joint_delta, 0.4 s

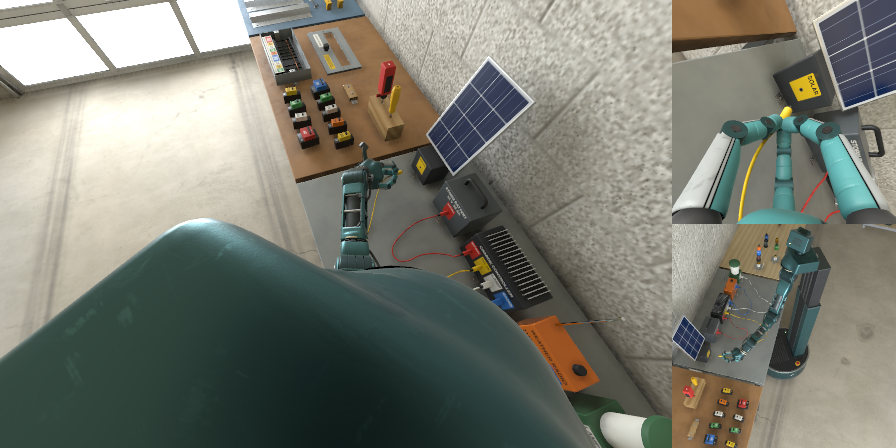R joints -39 22 72 -17 -46 109, 606 244 69, 81 -36 -47, -13 -88 45, 1, tips 0 -10 152, 5 3 150, -9 5 152. Torso joints 696. Base. Head 41 64. Camera 76 41 769, 33 29 -90, 66 -75 0

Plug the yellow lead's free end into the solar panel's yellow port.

R522594326420553619499t500509496i493496495m511493493 B500500500
